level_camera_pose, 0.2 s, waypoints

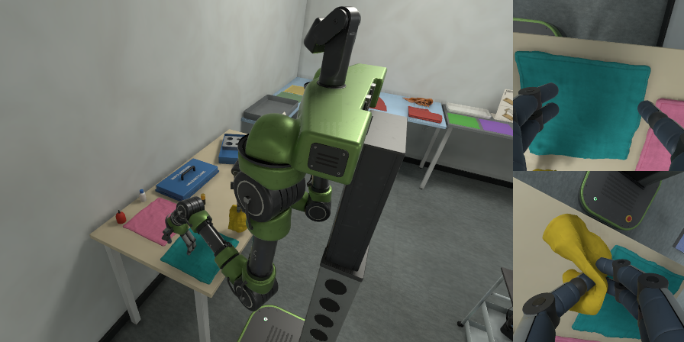R -23 872 980, 3 97 -23, 12 -23 -97, 0, tips 0 -7 146, 12 6 148, -12 6 147. L -257 894 773, 0 100 0, -91 0 42, 84, tips 0 51 146, 12 -50 147, -12 -50 147. Base. Camera 1014, 3 56 83, 100 -6 0
R494718495503597477512477403000t500500500i500500500m500500500 L436724443500600500409500542084t500500500i500500500m500500500 B500500500

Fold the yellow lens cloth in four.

R499718493505598480526479406000t500531480i500475486m500475486 L436724443500600500409500542085t500501500
